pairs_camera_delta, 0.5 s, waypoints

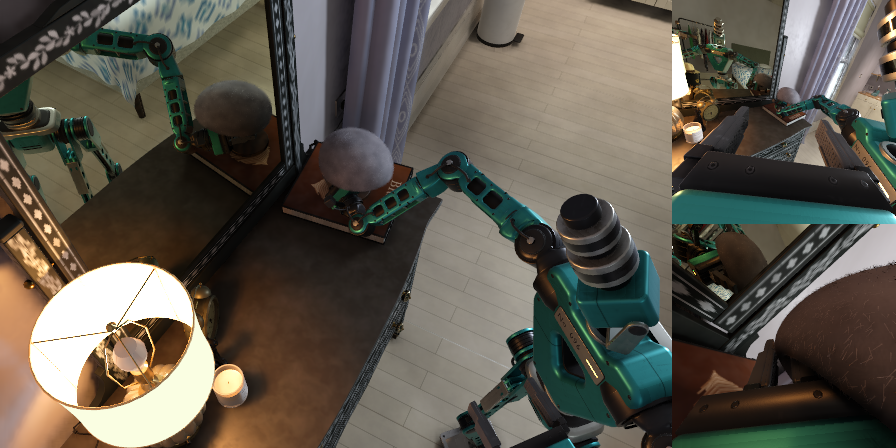R -24 -169 1608, -46 -82 34, 53 -56 -64, 21. L 268 280 899, -36 -70 61, 93 -30 21, 94. Camera 1326, 1 -60 -80

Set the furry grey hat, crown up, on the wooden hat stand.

R: position x=+7 y=+5 z=+3 rotation rx=-2.1 ry=+0.5 rz=+1.4 grip=-1 | L: position x=+0 y=+0 z=+0
